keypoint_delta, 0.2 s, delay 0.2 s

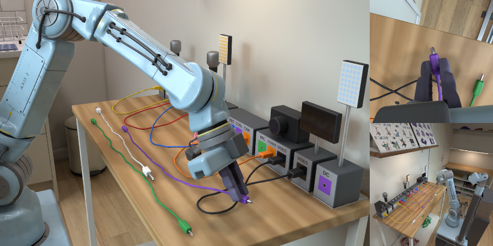R 95 342 593, 39 87 -31, -63 1 -78, 11. Base. Camera 1211, 0 34 94, 100 1 0

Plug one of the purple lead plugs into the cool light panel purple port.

R536499497509499539537499548 B500500500
